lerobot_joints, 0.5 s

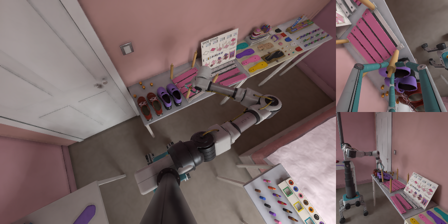R joints 53 91 -64 129 72 -69 -78, 464 -448 226, 27 0 -96, -48 87 -13, 20, tips 0 -17 198, 14 9 199, -15 8 199. Torso joints 431. Base. Camera 31 -37 1170, 32 -15 -93, -44 -90 0
{"j1.pos": 53.3, "j2.pos": 91.1, "j3.pos": -64.2, "j4.pos": 129.2, "j5.pos": 72.5, "j6.pos": -68.8, "j7.pos": -78.2, "grip.pos": 12, "thumb_x.pos": 0.0, "thumb_y.pos": -16.7, "thumb_z.pos": 197.8, "index_x.pos": 13.7, "index_y.pos": 8.7, "index_z.pos": 198.6, "middle_x.pos": -14.7, "middle_y.pos": 8.3, "middle_z.pos": 198.7, "t1.pos": 430.7, "forward.pos": 0.0, "left.pos": 0.0, "turn_left.pos": 0.0}

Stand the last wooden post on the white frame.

{"j1.pos": 52.8, "j2.pos": 90.9, "j3.pos": -64.6, "j4.pos": 129.0, "j5.pos": 71.7, "j6.pos": -68.1, "j7.pos": -78.0, "grip.pos": 11, "thumb_x.pos": 0.0, "thumb_y.pos": 5.6, "thumb_z.pos": 189.8, "index_x.pos": -19.3, "index_y.pos": -8.3, "index_z.pos": 182.5, "middle_x.pos": 17.5, "middle_y.pos": -11.9, "middle_z.pos": 182.2, "t1.pos": 430.7, "forward.pos": 0.2, "left.pos": 0.0, "turn_left.pos": 0.0}
